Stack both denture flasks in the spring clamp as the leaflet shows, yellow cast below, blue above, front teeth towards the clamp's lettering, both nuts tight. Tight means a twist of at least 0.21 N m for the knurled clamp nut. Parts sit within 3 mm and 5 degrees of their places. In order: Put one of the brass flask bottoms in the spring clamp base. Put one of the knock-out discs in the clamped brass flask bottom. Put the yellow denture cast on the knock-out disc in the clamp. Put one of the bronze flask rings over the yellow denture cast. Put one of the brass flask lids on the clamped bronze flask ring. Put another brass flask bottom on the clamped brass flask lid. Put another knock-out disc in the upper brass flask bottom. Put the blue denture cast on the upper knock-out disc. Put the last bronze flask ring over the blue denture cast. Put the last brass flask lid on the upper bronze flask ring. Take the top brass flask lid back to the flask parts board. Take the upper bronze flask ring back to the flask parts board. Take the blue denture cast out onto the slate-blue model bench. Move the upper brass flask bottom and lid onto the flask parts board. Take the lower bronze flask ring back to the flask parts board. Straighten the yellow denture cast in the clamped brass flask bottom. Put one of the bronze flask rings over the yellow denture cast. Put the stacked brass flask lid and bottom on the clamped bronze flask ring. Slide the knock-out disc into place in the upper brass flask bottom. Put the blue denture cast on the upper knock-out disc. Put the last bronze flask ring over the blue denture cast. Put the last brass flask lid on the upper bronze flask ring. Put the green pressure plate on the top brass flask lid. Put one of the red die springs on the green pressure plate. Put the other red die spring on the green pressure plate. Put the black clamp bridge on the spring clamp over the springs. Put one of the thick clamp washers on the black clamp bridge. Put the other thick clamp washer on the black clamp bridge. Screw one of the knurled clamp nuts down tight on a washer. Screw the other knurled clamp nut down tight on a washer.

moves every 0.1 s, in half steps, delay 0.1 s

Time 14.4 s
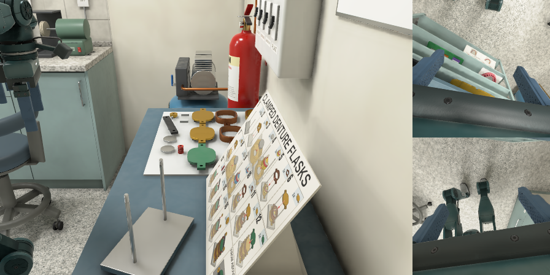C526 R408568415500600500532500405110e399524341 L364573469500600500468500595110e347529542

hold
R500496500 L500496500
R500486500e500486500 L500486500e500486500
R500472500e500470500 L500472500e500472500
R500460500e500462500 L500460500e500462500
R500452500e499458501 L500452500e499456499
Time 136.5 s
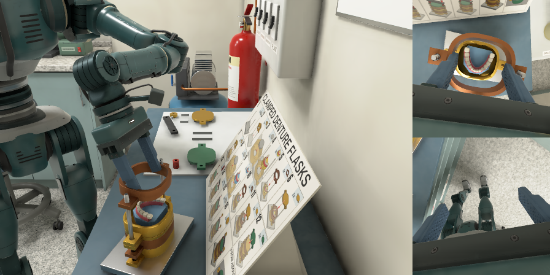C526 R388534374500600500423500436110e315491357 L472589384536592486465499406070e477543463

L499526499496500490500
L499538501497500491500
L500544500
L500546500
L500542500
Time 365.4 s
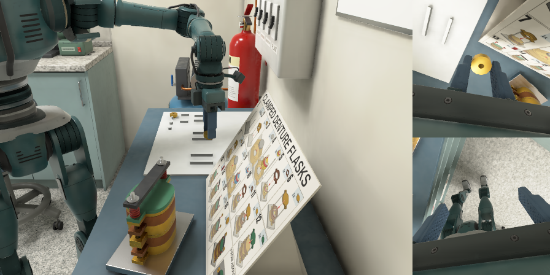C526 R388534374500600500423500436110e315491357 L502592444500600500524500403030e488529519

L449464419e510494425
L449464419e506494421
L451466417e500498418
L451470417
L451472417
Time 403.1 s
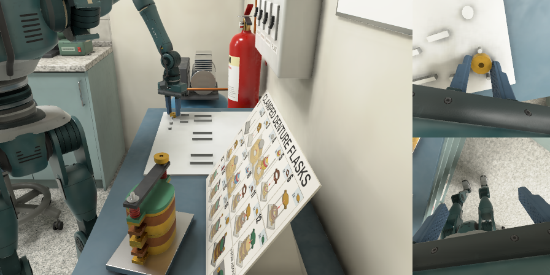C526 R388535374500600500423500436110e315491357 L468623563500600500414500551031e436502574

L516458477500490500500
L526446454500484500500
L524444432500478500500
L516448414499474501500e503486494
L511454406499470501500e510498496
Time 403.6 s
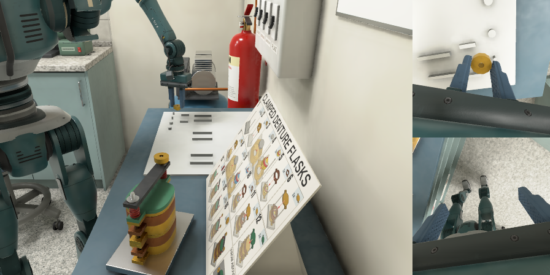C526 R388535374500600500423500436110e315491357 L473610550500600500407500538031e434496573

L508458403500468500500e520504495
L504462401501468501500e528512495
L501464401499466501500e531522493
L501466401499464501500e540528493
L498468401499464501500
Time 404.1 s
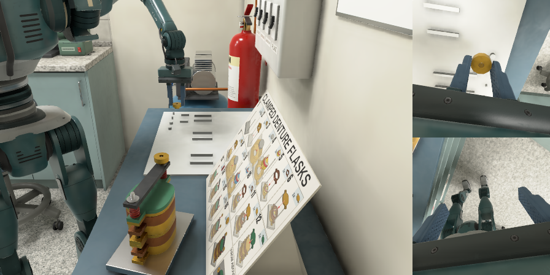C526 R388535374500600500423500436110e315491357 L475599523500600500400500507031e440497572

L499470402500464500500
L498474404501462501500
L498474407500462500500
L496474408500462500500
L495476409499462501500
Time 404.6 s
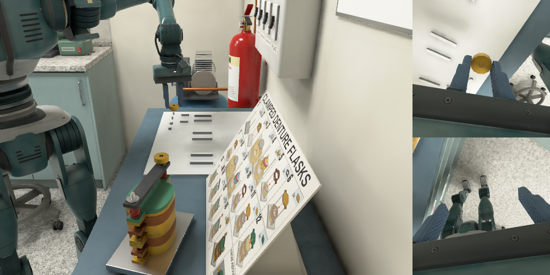C526 R388535374500600500423500436110e315491357 L476592496500600500404501472031e457507565

L496478411499462501500
L496478411500464500500
L496478411500464500500
L495480409499462501500
L495482409499462501500
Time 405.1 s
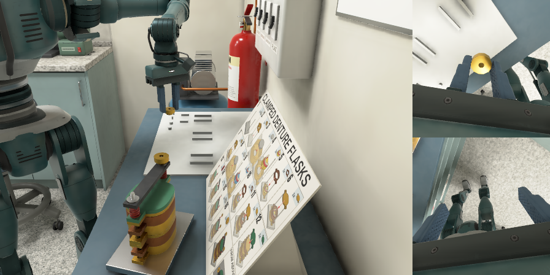C526 R388535374500600500423500436110e315491357 L475585470500600500420500440031e477519547

L496482408500462500500
L495480409500464500500e538520400
L494480408500464500500
L495482406500462500500
L495484404499462501500
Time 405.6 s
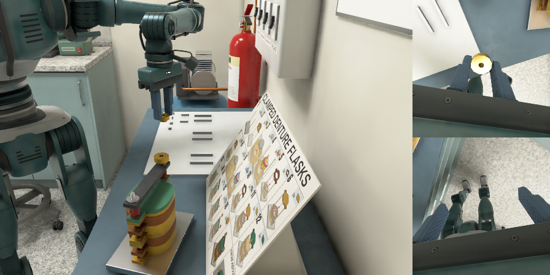C526 R388535374500600500423500436110e315491357 L473580444500600500446500416031e489526520

L494484402499464501500
L492484401500464500500
L491484396500464500500
L491486396499464501500
L491488394497464500500
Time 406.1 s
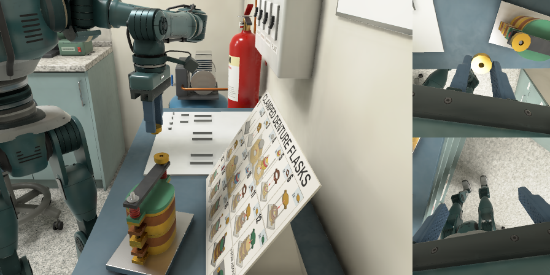C526 R388535374500600500423500436110e315491357 L471576416500600501479501402031e490529491

L493488392499466499500
L491492394500468500500
L491496394499470501500
L493502395497472500500
L494512402499476499500
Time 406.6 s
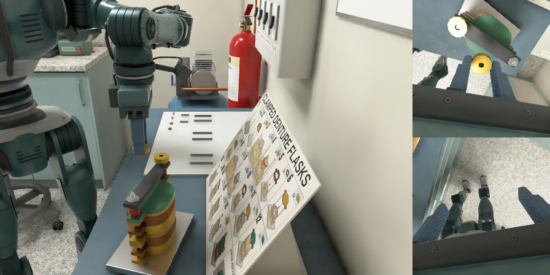C526 R388535374500600500423500436110e315491357 L469574386499600501511501401031e480527463

L493520416499480499500
L495524445499486499500
L500522473499492499500
L503516492
hold
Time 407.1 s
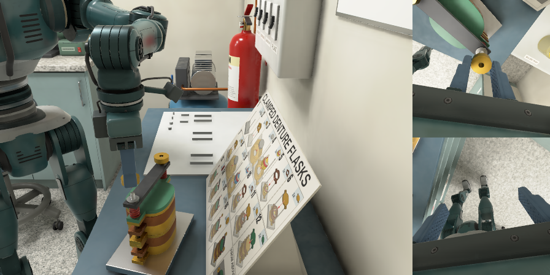C526 R388535374500600500423500436110e315491357 L468579370500600500525500403031e467527445

hold
hold
L499500499501500499500
L499502499502500496500
L499508499
L500514500
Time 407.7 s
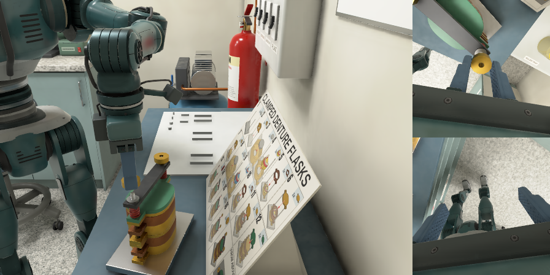C526 R388535374500600500423500436110e315491357 L468580370502600501525500403031e466527445

L501514501
L500512500
L500510500
L500508500
L500508500
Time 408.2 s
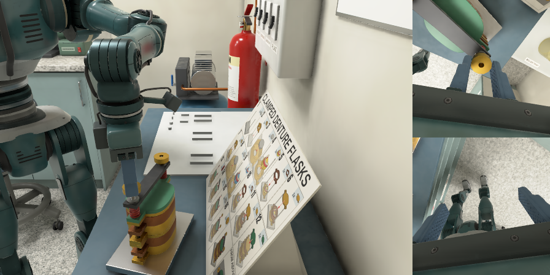C526 R388535374500600500423500436110e315491357 L468584370502600501525500403031e466528445

L500508500
L500506500
L500504500500500500500
hold
hold
L500506500500508500500
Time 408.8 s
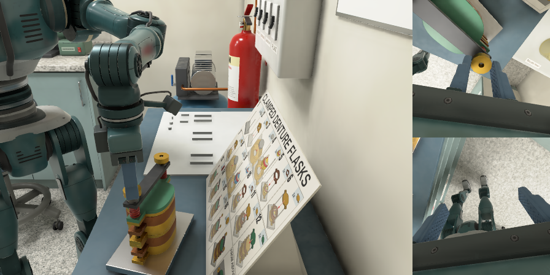C526 R388534374500600500423500436110e315491357 L468585370502600501525500403031e466529445

L500506500500522500500
L500506500500558500500
L500506500501594501500
L500506500503608500500
L500506500501612499500
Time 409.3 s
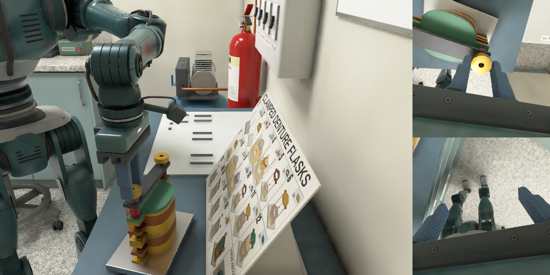C526 R388534374500600500423500436110e315491357 L468585370502600501473501404031e466529445

L500506500501612499500
L500506500501612499500
L500506500501612499500
L500506500501614499500
L500506500501614499500
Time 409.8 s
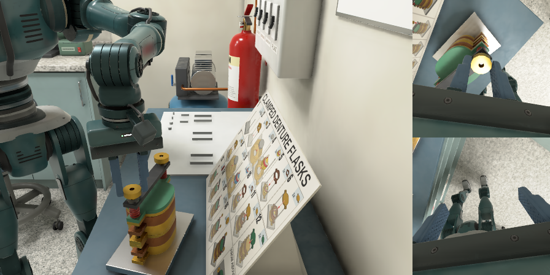C526 R388534374500600500423500436110e315491357 L468585370502600501403502477031e466527445

L500506500501612499500
L500506500501612499500
L500506500501614499500
L500506500501614499500
L500506500501612499500
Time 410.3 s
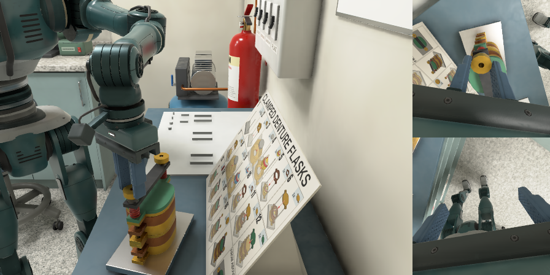C526 R388534374500600500423500436110e315491357 L468585370502600501433501575031e466526445

L501506499501612499500
L501506499501612499500
L501506499501612499500
L501506499503614500500
L500506500503614500500
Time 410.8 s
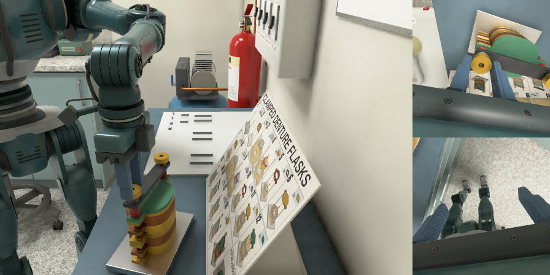C526 R388534374500600500423500436110e315491357 L468585370502600501533499594031e466525445

L500506500501612499500
L499506499501612499500
L499506499501604499500
L499506499501566499500
L500506500501524499500
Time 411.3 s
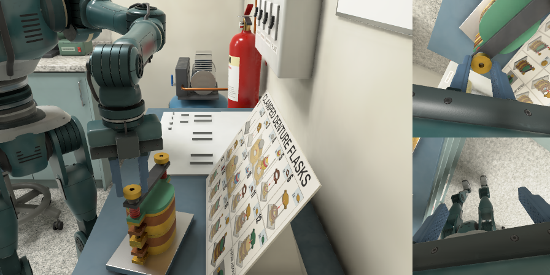C526 R388534374500600500423500436110e315491357 L468585370502600501597498524031e466525445

hold
hold
L499506499501494499510
L499506499501478499507
L499506499500440500500
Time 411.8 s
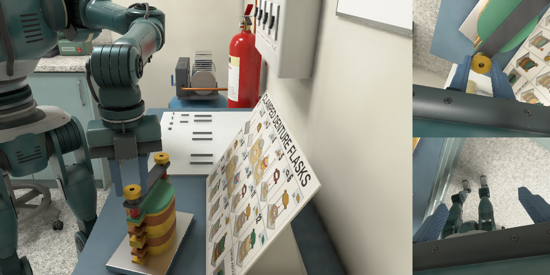C526 R388534374500600500423500436110e315491357 L468585370502600501597498524036e466525444

L503500500499404499500
L501500501499390499500
L500500500500386500500
L500502500499386501500
L500502500499386501500
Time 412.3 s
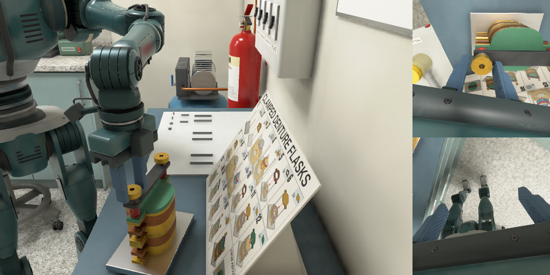C526 R388534374500600500423500436110e315491357 L468586370502600502538498592038e466525444

L501500501500386500500
L500500500500386500500
L500502500499386499500
L500502500499386499500
L500500500497386500500
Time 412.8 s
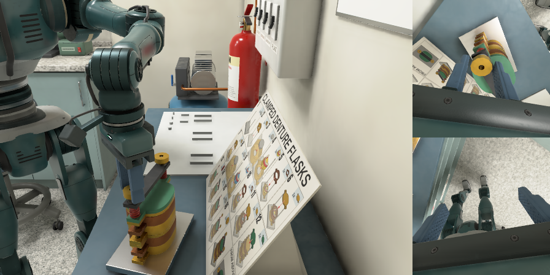C526 R388535374500600500423500436110e315491357 L468586370502600501435500576038e466526444

L500500500499386501500
L500500500500386500500
L500500500500384500500
L500500500500384500500
L501500501500386500500e499510501
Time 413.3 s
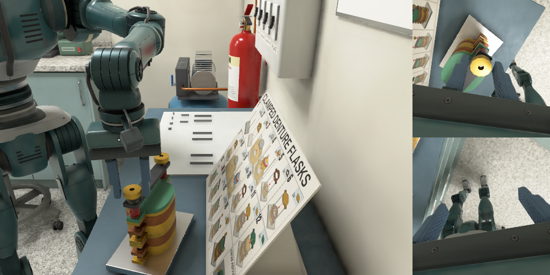C526 R388535374500600500423500436110e315491357 L468586370502600501403502476038e466527444

L499500501499386499500
L500502500499386499500
L501500499499386501500
L500500500499386501500
L500500500500386500500
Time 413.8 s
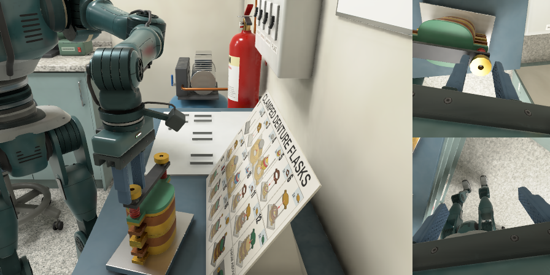C526 R388535374500600500423500436110e315491357 L468586370502600501477501403038e466528445

L500500500500386500500
L500500500500386500500
L500500500500386500500
L500500500500386500500
L500500500499394499500
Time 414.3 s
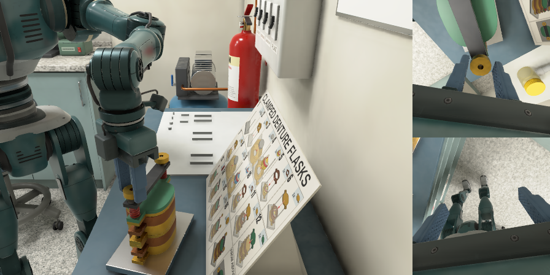C526 R388535374500600500423500436110e315491357 L468586370502600502576499435038e465529444

L500500500499434499500
L500500500499478501500
hold
L500500500500500500500
hold
L500500500500502500462
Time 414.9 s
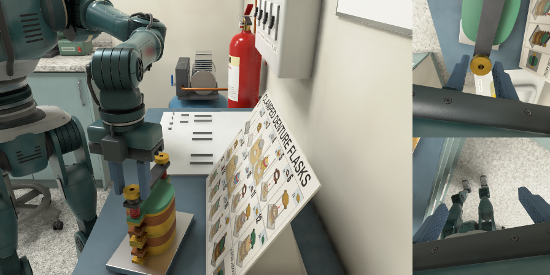C526 R388535374500600500423500436110e315491357 L468586370502600501596498470038e466530445

L500500500500508500500
L500500500500522500500
L500500500500560500500
L500500500501596499500
L500500500501610499500
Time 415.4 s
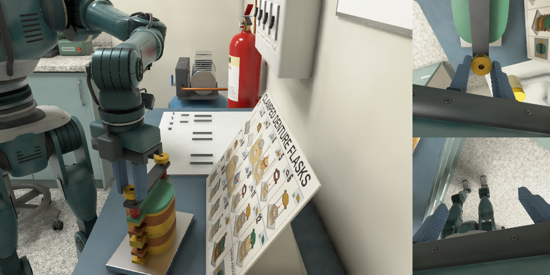C526 R388535374500600500423500436110e315491357 L468586370502600501580499441031e466530445

L500500500500614500500
L501500499500614500500
L501500499501614499500
L501500499501614499500
L501500499501614499500
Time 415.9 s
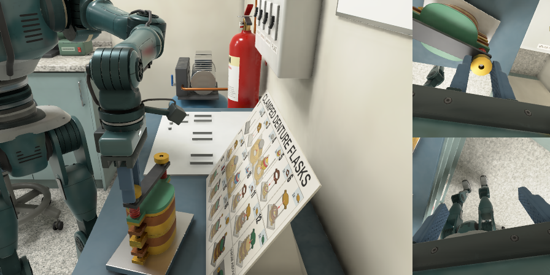C526 R388534374500600500423500436110e315491357 L468586370502600501485501401031e466529445

L501500499501614499500
L501500499501614499500
L501500499501614499500
L501500499501614499500
L501500499501614499500
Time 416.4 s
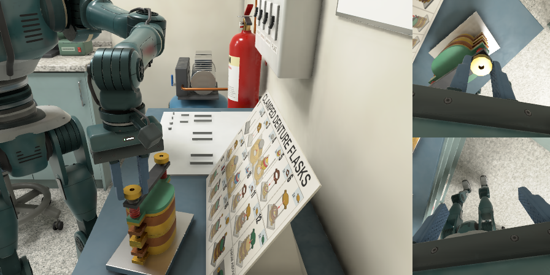C526 R388534374500600500423500436110e315491357 L468587370501600501405502469031e466527445

L501500499501614499500
L500500497500614497500
L499500499499616499500
L499500499500616500500
L499500499500614500500
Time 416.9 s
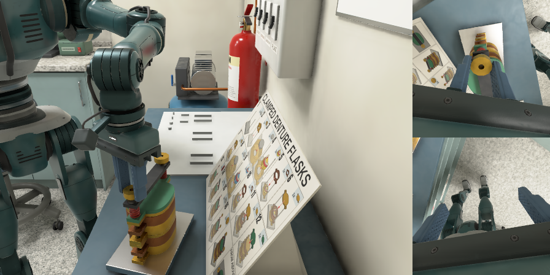C526 R388535374500600500423500436110e315491357 L468587370502600501429500570031e466526445

L499500499500614500500
L499500499500614500500
L499500499500614500500
L500500500501614499500
L500500500501614499500
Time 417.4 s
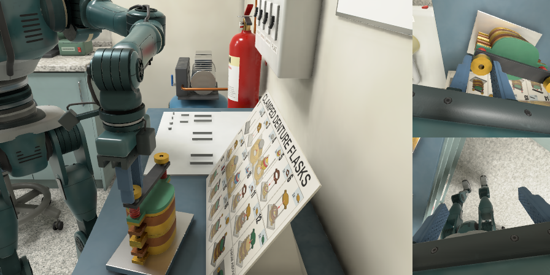C526 R388535374500600500423500436110e315491357 L468587370502600501530498595031e466526445

L500500500501616499500
L500500500501614499500
L500500500501606499500
L500500500501566499500
L500500500501522499500
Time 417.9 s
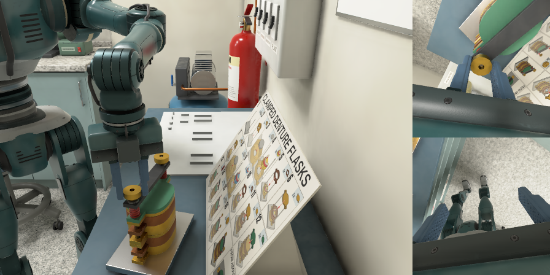C526 R388535374500600500423500436110e315491357 L468587370502600500597498524031e466525445

hold
hold
L500500500501492499510
L500500500501478499507
L500500500500442500500
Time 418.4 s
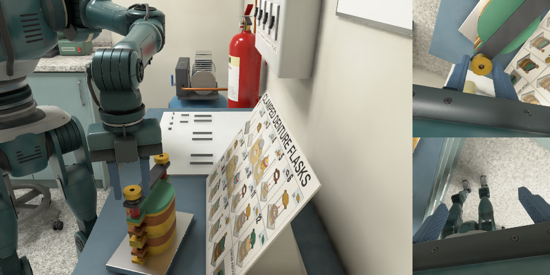C526 R388535374500600500423500436110e315491357 L468587370502600501597498525041e466525444

L500500500500404500500
L501502501500388500500
L500500500499386499500
L500500500499386499500
L500500500500386500500
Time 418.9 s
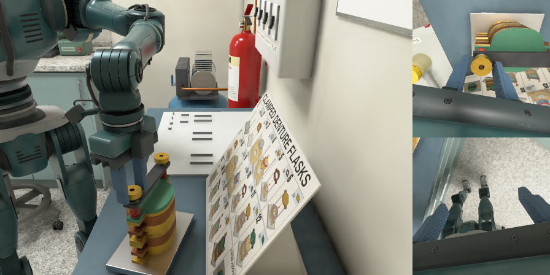C526 R388535374500600500423500436110e315491357 L468587370503600501538498593038e466525444

L500500500499386501500
L500500500497386500500
L500500500500386500500
L500500500500386500500e497510500
L500500500499386499500
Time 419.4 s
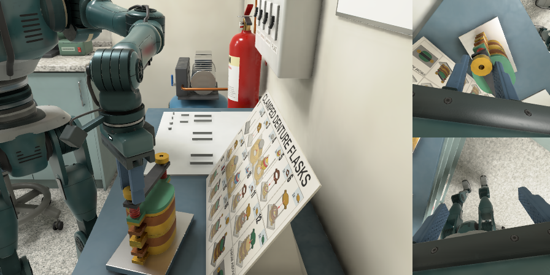C526 R388535374500600500423500436110e315491357 L468587370502600502435500576038e466526444

L500500500499386499500
L500500500499386501500
L500500500499386501500
L501500501500384500500
L500500500500384500500
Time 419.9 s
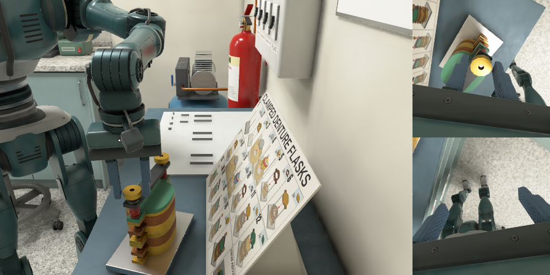C526 R388535374500600500423500436110e315491357 L468587370502600501403502476038e466528445

L500500500499386499500
L500500500499386499500
L500500500499386501500
L500500500499386501500
L500500500500386500500
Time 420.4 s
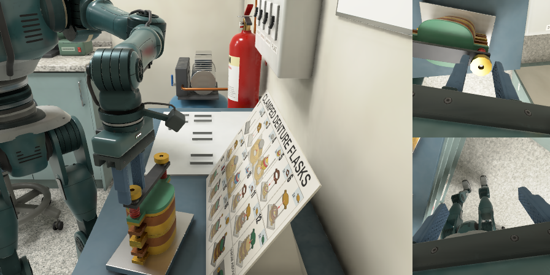C526 R388535374500600500423500436110e315491357 L468587370502600501477501403038e466528445

L500500500500386500500
L500500500500386500500
L500500500500386500500
L500500500500386500500
L500500500500394500500
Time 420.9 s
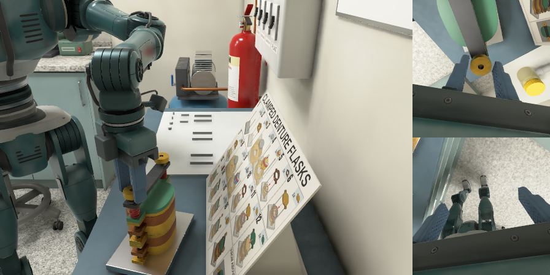C526 R388535374500600500423500436110e315491357 L468587370502600501576499435038e465529445

L500500500499434501500
hold
L500500500500496500500
hold
hold
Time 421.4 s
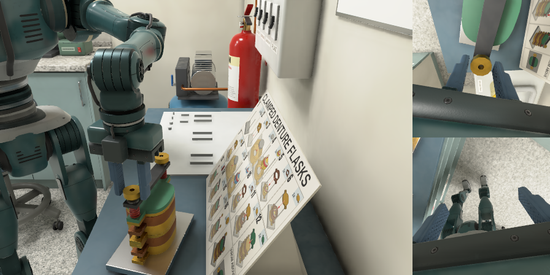C526 R388535374500600500423500436110e315491357 L468587370502600501596499471038e465530445

L500500500499510499462
L500500500500524500500
L503500500500558500500
L500500500501596499500
L500500500501612499500
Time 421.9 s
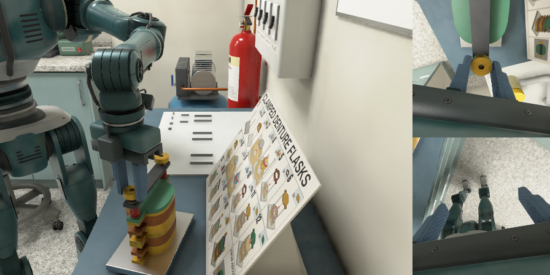C526 R388535374500600500423500436110e315491357 L468587370502600501581499441031e466530445

L500500500500614500500
L500500500500614500500
L501500499501614499500
L501500499501614499500
L501500499501616499500
